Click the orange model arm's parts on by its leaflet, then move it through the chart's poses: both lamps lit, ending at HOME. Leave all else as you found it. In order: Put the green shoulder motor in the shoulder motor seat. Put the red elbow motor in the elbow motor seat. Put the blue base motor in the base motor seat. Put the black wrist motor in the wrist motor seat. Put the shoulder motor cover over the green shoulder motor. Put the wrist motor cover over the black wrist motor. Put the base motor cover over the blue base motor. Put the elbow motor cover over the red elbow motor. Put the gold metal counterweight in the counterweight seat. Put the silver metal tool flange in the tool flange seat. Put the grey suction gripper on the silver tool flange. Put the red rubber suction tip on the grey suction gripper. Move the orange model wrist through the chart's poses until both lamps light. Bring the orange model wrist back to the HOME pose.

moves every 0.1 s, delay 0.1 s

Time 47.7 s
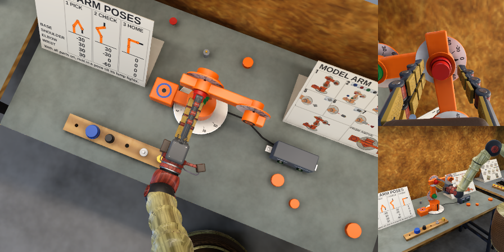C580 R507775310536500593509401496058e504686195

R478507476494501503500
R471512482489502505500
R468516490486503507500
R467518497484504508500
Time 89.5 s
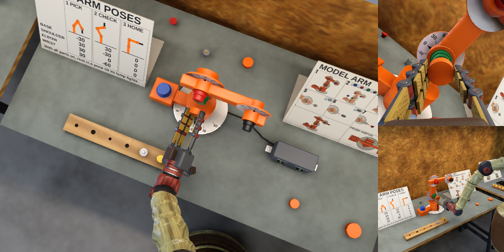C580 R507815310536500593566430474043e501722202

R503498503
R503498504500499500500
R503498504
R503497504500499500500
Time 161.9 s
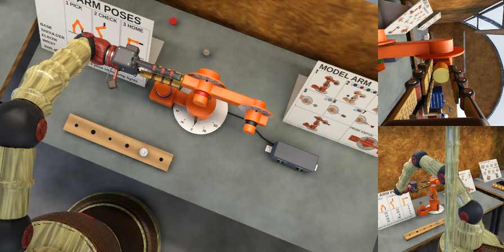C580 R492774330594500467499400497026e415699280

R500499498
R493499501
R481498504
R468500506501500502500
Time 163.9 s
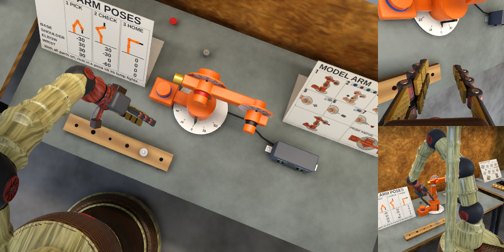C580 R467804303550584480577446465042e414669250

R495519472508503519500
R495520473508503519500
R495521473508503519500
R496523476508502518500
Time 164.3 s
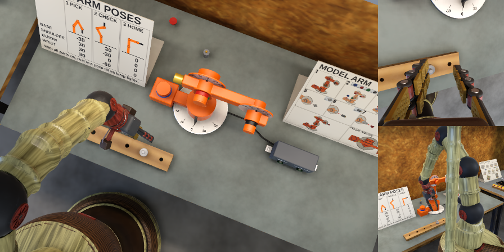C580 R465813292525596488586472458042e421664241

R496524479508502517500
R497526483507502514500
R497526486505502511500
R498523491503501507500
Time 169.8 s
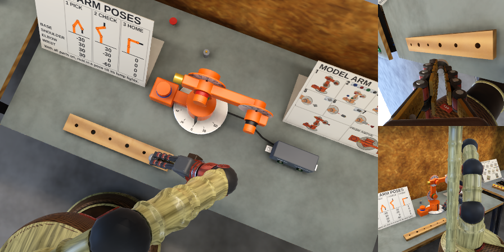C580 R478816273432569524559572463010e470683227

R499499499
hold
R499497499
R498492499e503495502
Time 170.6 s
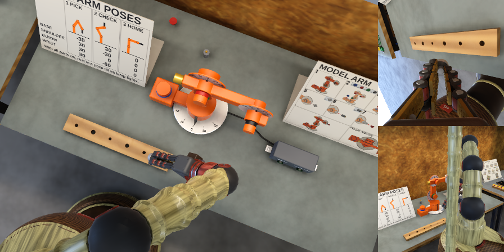C580 R478809273431569524559572463010e471678227

R499468499e499475501
R498471499e500477501
R499475500e502480502
R499477500e503481503
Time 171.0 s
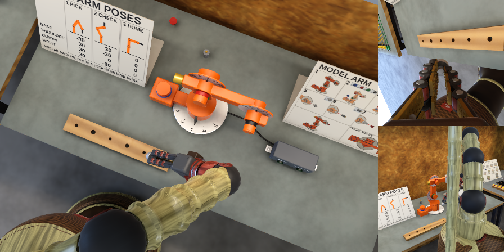C580 R478797273432569524559572463010e470666227

R499477500e503481503
R498475499e502479502
R498475499e501479502
R498476499e502480502
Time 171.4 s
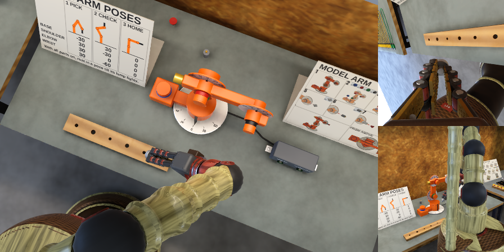C580 R478788273432569524559572463010e471657227

R499479499e503482503
R499483499e505485504
R499490499
hold
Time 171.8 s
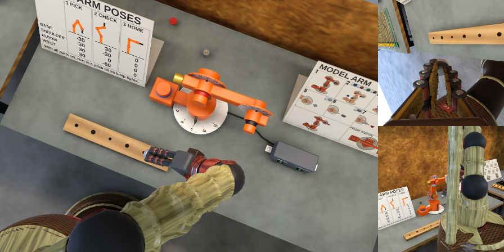C580 R478780273432569524559572463010e471648227

hold
hold
hold
hold
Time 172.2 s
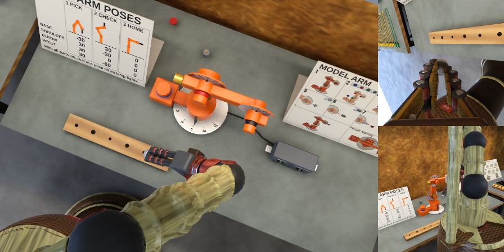C580 R478780273432569524559572463010e471648227

B501498500
R499498500 B503491500
B506482500
B510472500
B513464500
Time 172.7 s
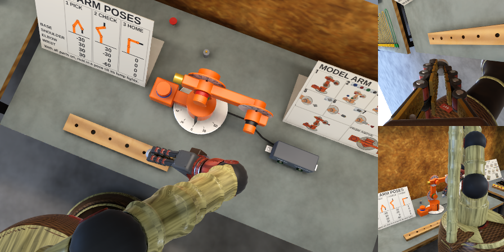C580 R481780273432569524559571463010e475648227

B516456499
B518449499
B520442499
B522438500
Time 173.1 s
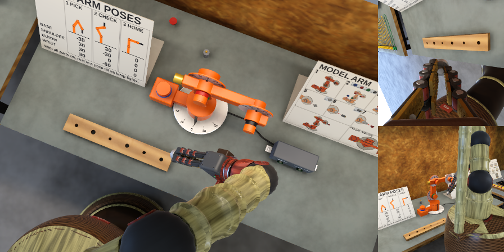C580 R500780273432569524559572463010e494648227

B523434499
B524432499
B524432499
B524433499
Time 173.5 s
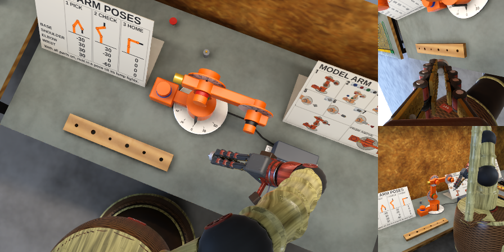C580 R529780271432569524559572463010e522648225

B523434499
B522437500
B520442500
B518448499
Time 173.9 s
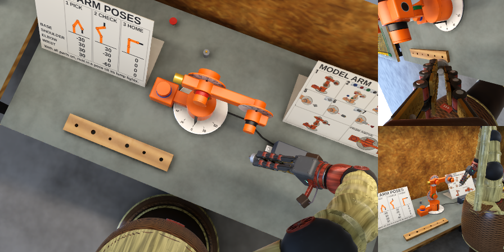C580 R558780270432569524559572463010e551647224

B515455499
B513463500
B510472500
B507481500
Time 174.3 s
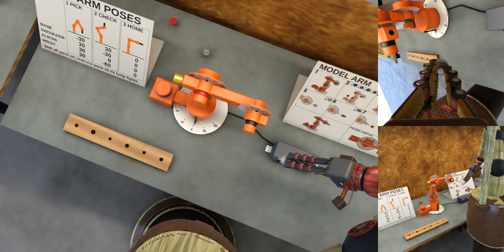C580 R579780269432569524559572462010e571647223

B503491500
hold
hold
R498498505501500502500
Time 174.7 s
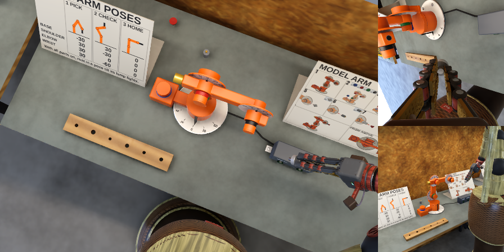C580 R584780269432569524559572462010e576647223

R500498511502500506500
R500499514503500509500
R499499513504500512500
R496497513506500515500
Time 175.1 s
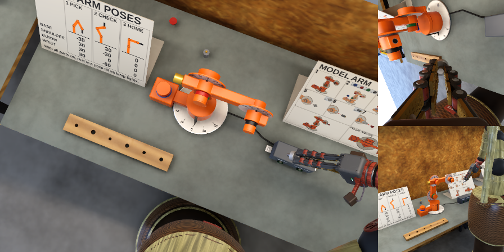C580 R583780273427563526554576464010e580651226

R493496514507501517500
R492496516507501518500
R492496516507500518500
R493496516507500519500
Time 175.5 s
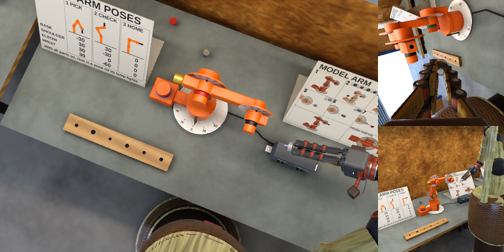C580 R582779279415543530535589471010e587664230

R493497516507501519500
R493497515507501518500
R493496514506501517500
R492496511505500515500
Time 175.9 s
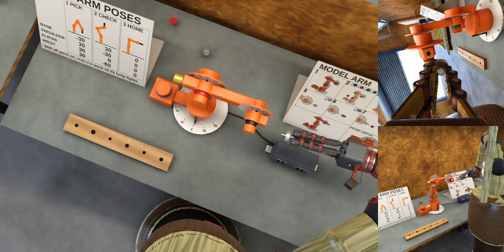C580 R580779286407517532510597479010e593680235

R491497509505500512500
R490498507504501509500
R489498505502501506500
R492497503
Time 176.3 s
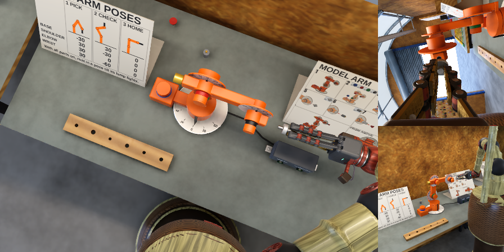C580 R577778291406498533493599486010e595690239

hold
R498498499
hold
hold
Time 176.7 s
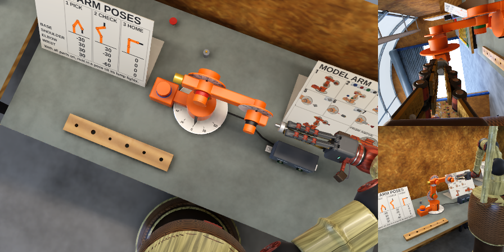C580 R575778292406495533490599486010e594691240

hold
R489499503500500501500
R480499507
R479498507501499501500
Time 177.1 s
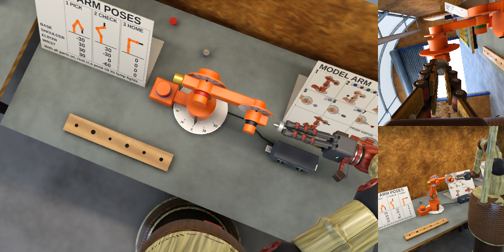C580 R573778292406495533489598486010e594691241

R486497504
R491498502500500500500
R492498502
R491498502
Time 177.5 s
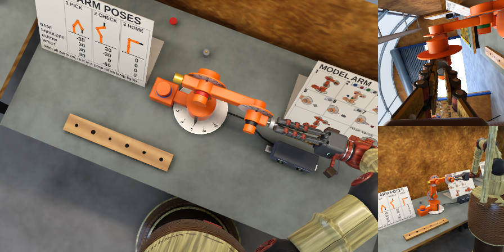C580 R568778294406494533489599487010e592690243

R490498502
R490499503
R489499503
R486500504
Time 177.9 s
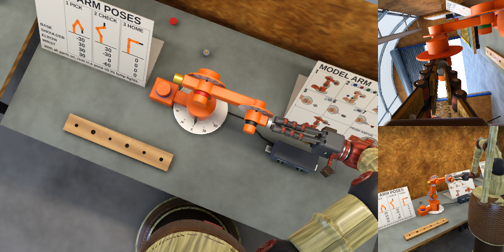C580 R566778295406494533489599487010e590689244

R484499505
R486499504
hold
hold
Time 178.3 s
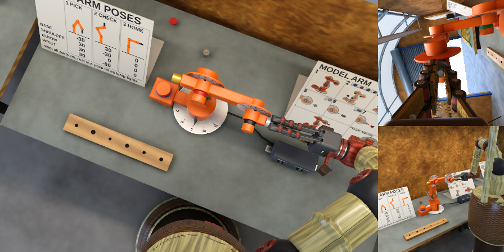C580 R564777296406493533488599487009e589688245

hold
hold
R495499501500500499535
R497498500
R498498500
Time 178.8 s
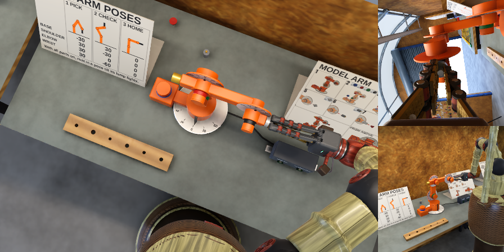C580 R564777296406493533488599487009e589689246

R499498500
R506499497
R515499496
R519496505499500498500
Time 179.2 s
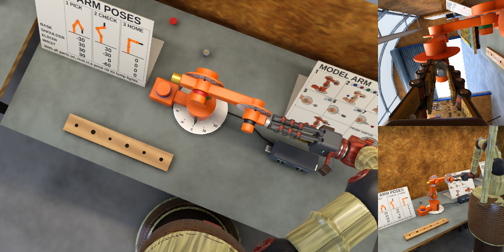C580 R566778296406494533489599487024e590689245

R516493518499500496500
R503490535499500492500
R489489546498500487500
R480488550497499483500
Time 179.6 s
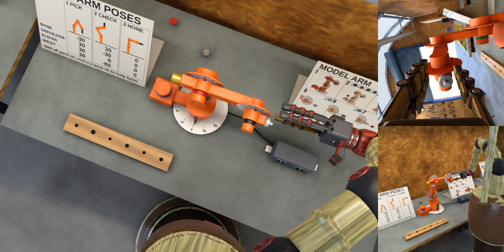C580 R571775306405501532497599486044e589688246

R476490549497498482500
R474492547497498481500
R472495545497497481500
R469499541498496481500
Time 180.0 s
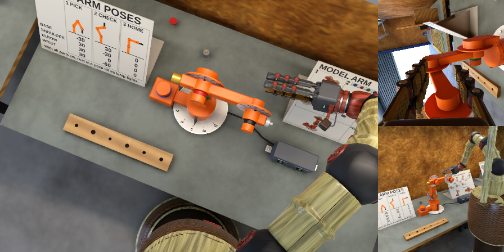C580 R561772326408527529522596482044e577676255

R467503538498496480500
R466508534499495480500
R467512531499495481500
R469518527499495481500
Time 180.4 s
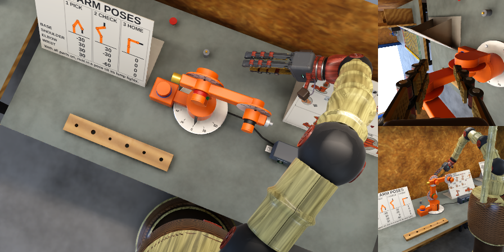C580 R548775342417552521549586482044e562668263

R472521526500495481500
R474524523500494481500
R477526521500494481500
R479527520500494481500
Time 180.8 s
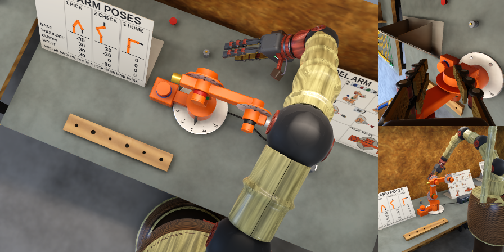C580 R536785353432572514571569487044e549666270

R481528519500494482500
R482529518500494482500
R484529517500494481500
R485529516500494481500
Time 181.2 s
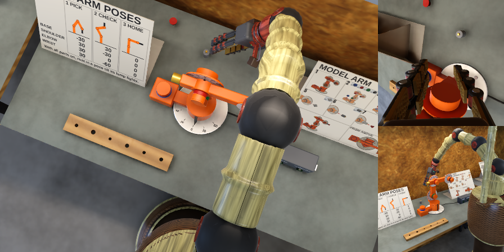C580 R528798362452587508587549494044e537670278

R487529516499494481500
R488530515499494481500
R489531515499495481500
R489532513499495482500
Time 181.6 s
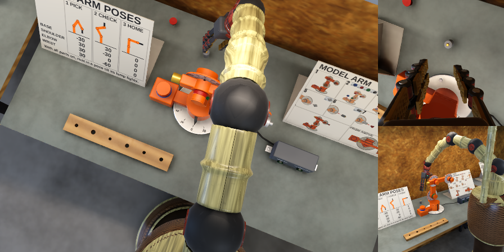C580 R523811369476597503597524502044e525677285

R490532511499495483500
R492531509500496487500
R494530507500497490500
R497525504500499494500
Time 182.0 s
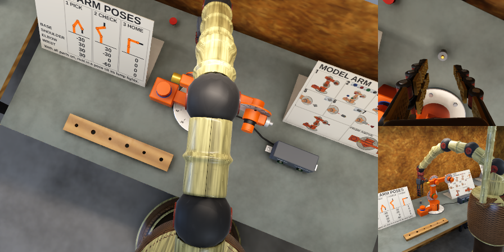C580 R518825375497600500600503508044e514688291

R499519501500500497500
R501509499
hold
hold
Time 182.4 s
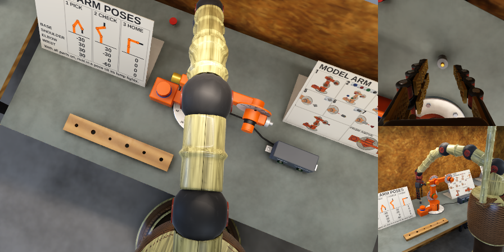C580 R518832376501600500600499509044e511697293

R500498497
hold
hold
R501498498
R502498497
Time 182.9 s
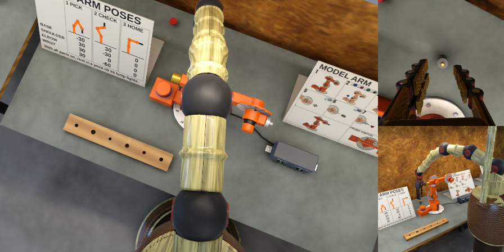C580 R517832376501600500600499509044e511696293

hold
hold
hold
R501508499
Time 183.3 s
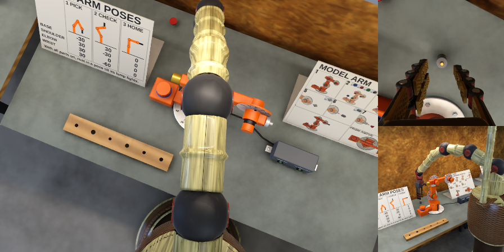C580 R518832375501600500600499509044e512696293

R501518499500500501500
R501527498
R501527500
R501523499
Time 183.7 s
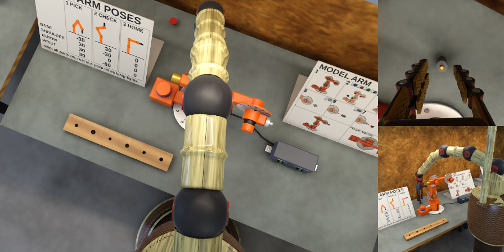C580 R518839376500600500600500509044e512702294

R501516498
R501506498
R500501498
hold
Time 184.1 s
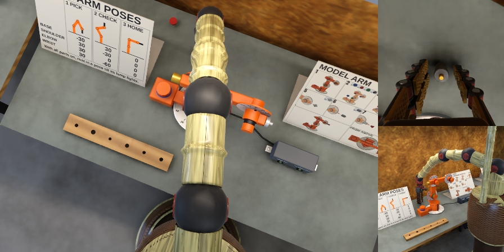C580 R518847376500600500600500509044e512709295

hold
R501498498500500500468
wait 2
R500498499
hold
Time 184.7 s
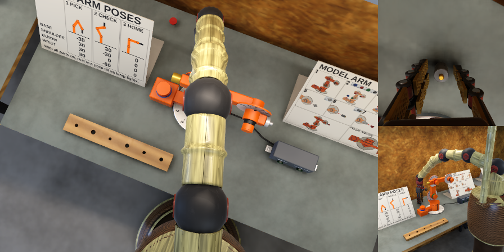C580 R518847376500600500600500509044e512709295

hold
hold
hold
hold
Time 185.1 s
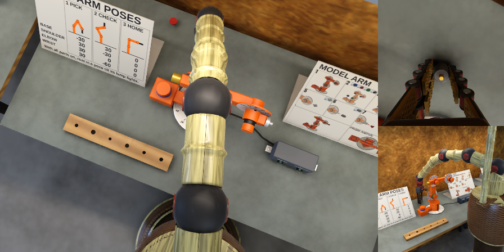C580 R518847376500600500600500509023e512710295

hold
R501496498
R502488498
R504479496501500501500
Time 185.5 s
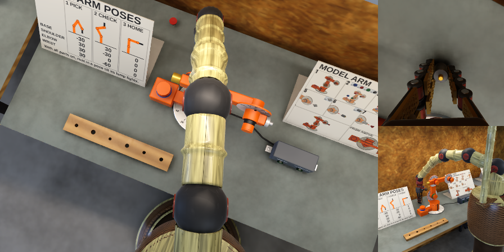C580 R518847376500600500600500509022e512709295

R510472492501500504500
R517470486501500507500
R524469482501501512500
R527472478502502516500
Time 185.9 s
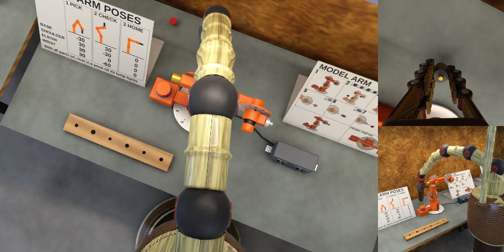C580 R522838373496600502600504509021e516698292

R528476475502502519500
R527478474502502520500
R525479473502502520500
R524479471502502520500
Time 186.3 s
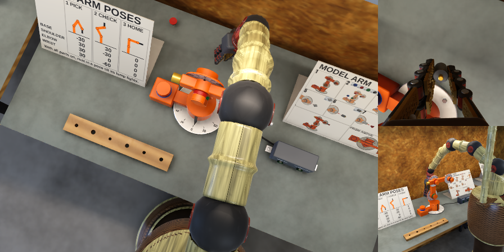C580 R533828364472596505596528506021e532688286

R523480469502503520500
R522480468503503519500
R520481467503503519500
R519481466503503520500
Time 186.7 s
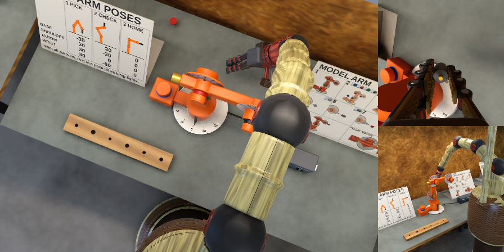C580 R542820352448585510585552504021e548684279

R518482465502503520500
R517482464503503520500
R517482464503503519500
R516482463504503519500
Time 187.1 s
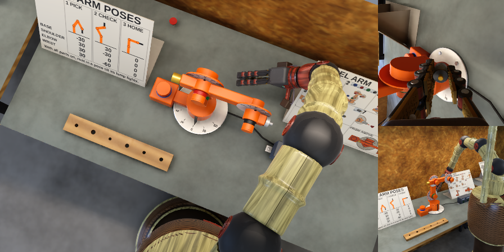C580 R550813338427567517568573503021e562685270

R516481463504503519500
R516481464504503520500
R517481465504503520500
R517481465505502519500
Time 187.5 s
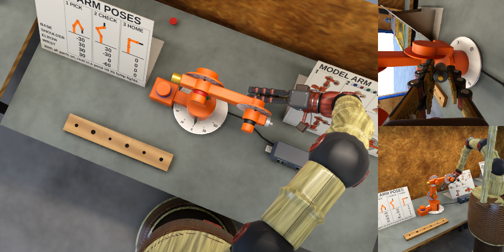C580 R557805324414544524547588505021e575689261

R519480466506502519500
R519479467506502519500
R520478468506502519500
R520477468506502519500
